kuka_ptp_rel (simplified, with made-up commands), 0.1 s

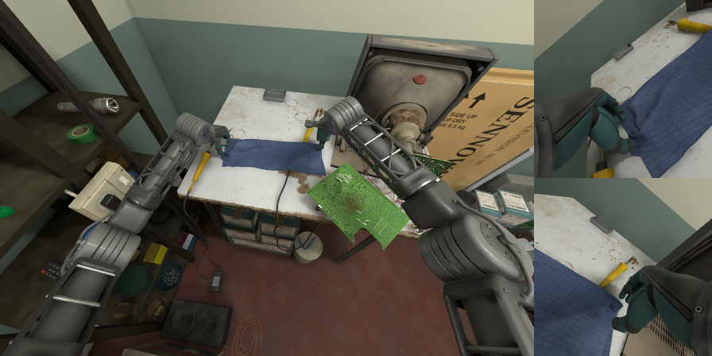R joints 81 15 -75 53 52 -66 41, 765 -113 817, -1 -1 -100, 100 -3 -1, 37, tips 15 21 124, 21 72 125, 4 73 125, -12 73 122. L joints 53 27 -36 71 34 -69 17, 732 251 767, 4 0 -100, -100 7 -4, 38, tips 15 -21 125, 21 -74 126, 4 -74 125, -13 -75 121. Torso joints 166. Base. Head 8 55. Camera 232 10 1320, 57 8 -82, 14 -99 0

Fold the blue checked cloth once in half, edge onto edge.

R: PTP_REL {A1 -0.02, A2 0.09, A3 -0.01, A4 0.13, A5 -0.01, A6 -0.04, A7 0.03}
R: GRIP(36.2)
L: PTP_REL {A1 -0.19, A2 0.07, A3 -0.04, A4 0.52, A5 -0.41, A6 -0.42, A7 0.91}
L: GRIP(48.4)
L: SET_thumb({thumb_x -0.1, thumb_y 2.6, thumb_z 0.1})
L: SET_index({index_x 0.0, index_y -1.5, index_z 0.0})
L: SET_middle({middle_x 0.0, middle_y -1.5, middle_z 0.0})
L: SET_ring({ring_x 0.0, ring_y -1.6, ring_z 0.0})
